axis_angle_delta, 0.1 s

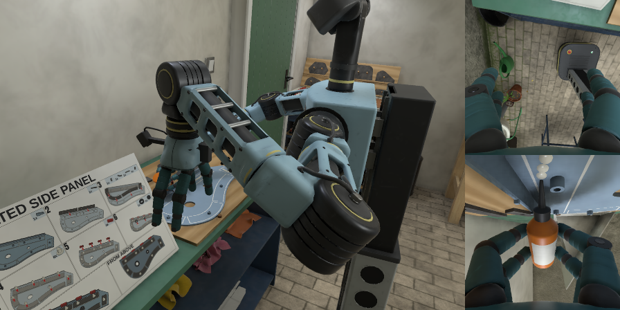R 583 -15 898, 24 87 -44, -96 27 0, 29, tips 19 -23 130, 19 23 131, -19 23 131, -19 -23 131. L 272 411 1123, 0 0 -100, 0 -100 0, 112, tips 19 66 131, 19 -66 131, -19 -66 131, -19 66 131. Base. Camera 16 884 1444, 31 -87 -38, -93 -35 5

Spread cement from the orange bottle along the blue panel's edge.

right position: 0.0 2.0 0.0; rotation: -0.07 -0.48 -0.88 0.2; gripper: 1.4; thumb: 0.0 2.1 -0.8; index: 0.0 -3.7 -1.9; middle: 0.0 -3.6 -1.9; ring: 0.0 3.6 -1.9
left position: 0.0 0.0 0.0
base: 0.0 0.0 0.0
